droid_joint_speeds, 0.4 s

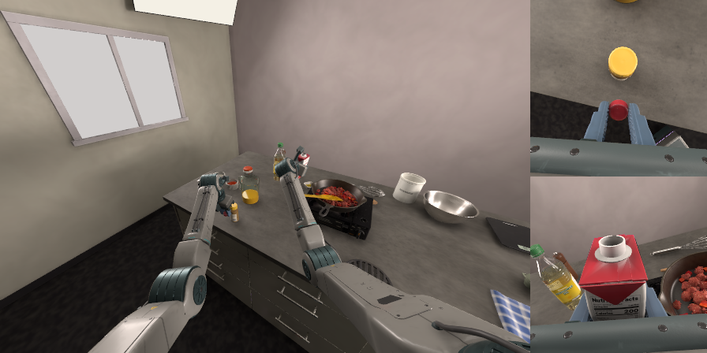R joints 48 7 71 -43 -67 -125, 844 -454 262, 62 -71 -34, -78 -59 -18, 45. L joints 57 -22 45 -5 -88 155, 792 -53 106, 23 -19 -96, -66 -75 -1, 25. Torso joints 811. Camera 143 -31 669, 82 -27 -51, -31 -95 0

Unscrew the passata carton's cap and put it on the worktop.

[-0.06, 0.35, 0.06, 0.35, -0.36, 0.21, 0.64, 0.02, 0.01, -0.39, 0.01, 0.37, 0.03, 0.84, 0.000]
